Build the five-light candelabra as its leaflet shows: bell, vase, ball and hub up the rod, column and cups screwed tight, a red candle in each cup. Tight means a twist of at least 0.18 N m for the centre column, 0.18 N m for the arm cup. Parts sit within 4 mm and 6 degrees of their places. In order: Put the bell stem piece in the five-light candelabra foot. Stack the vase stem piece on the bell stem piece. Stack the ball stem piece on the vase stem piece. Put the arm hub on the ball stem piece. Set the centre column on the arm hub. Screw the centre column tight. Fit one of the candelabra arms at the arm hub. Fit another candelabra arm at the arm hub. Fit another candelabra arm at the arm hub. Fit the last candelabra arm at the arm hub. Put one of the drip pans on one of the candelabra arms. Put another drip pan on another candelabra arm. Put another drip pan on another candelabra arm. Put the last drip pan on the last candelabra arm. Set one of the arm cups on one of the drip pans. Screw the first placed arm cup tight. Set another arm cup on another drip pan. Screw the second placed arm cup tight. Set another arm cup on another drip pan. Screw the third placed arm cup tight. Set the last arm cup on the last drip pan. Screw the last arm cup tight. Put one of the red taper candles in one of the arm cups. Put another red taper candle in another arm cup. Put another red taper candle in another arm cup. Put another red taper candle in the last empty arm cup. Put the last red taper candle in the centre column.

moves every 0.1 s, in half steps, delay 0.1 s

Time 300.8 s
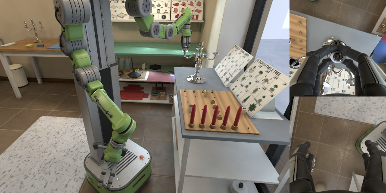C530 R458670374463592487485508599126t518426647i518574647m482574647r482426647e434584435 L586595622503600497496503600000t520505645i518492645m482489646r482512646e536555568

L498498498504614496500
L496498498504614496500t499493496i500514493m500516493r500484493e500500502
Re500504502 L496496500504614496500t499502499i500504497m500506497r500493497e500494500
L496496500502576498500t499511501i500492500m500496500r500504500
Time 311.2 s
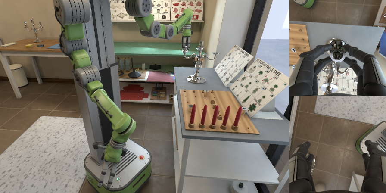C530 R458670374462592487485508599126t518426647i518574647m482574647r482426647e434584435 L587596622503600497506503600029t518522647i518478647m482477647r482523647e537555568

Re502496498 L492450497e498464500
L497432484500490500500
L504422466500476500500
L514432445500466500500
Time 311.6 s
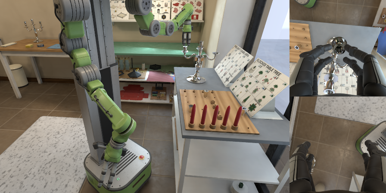C530 R458670374462592487485508599126t518426647i518574647m482574647r482426647e434582435 L587585620503600497501503600028t518522647i518478647m482478647r482522647e537549567

L523446425500462500500
L528470412498460502500
L528488406498460502500
L528510406498460502500
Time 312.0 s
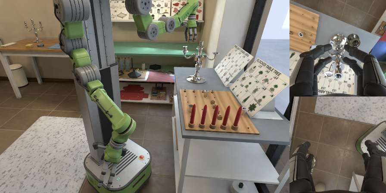C530 R458670374462592487485508599126t518426647i518574647m482574647r482426647e434582435 L592576604504600499475502597028t518522647i518478647m482478647r482522647e537542558

L528524408498460502500
L526536411498460502500
L526542415498460502500
L523548417498460502500
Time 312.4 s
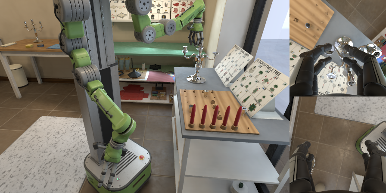C530 R458670374462592487485508599126t518426647i518574647m482574647r482426647e434582435 L598582586503600500448502585028t518522647i518478647m482478647r482522647e536544547

L523552421500460500500
L521558423500460500500
L521562427498462500500
L521564429498462500500
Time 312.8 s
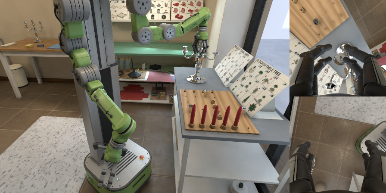C530 R458670374462592487485508599126t518426647i518574647m482574647r482426647e434582435 L603593569502600501426501567028t518522647i518478647m482478647r482522647e535550538

L518568433498460500500
L518570435498460500500
L516574439498460500500
L516576441500460500500
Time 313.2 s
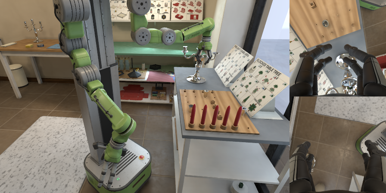C530 R458670374462592487485508599126t518426647i518574647m482574647r482426647e434582435 L608608555501600500410501543028t518522647i518478647m482478647r482522647e535556532

L516578443500460500500
L515578447500462500500
L513580451498462498500
L513584453498460498500
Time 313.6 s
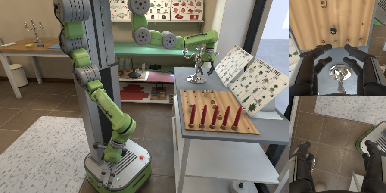C530 R458670374463592487485508599126t518426647i518574647m482574647r482426647e434582435 L612625544500600501401500515028t518522647i518478647m482478647r482522647e536560527

L513582455498460498500
L511572461500466498500
L508558468500472498500
L503534482500484498500
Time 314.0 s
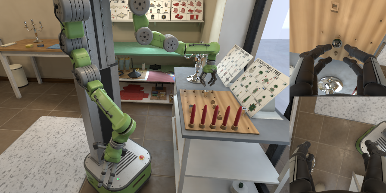C530 R458670374463592487485508599126t518426647i518574647m482574647r482426647e434582435 L614642535499600500401499489028t518522647i518478647m482478647r482522647e539564524

L498512494498494498500
L498500500
hold
hold
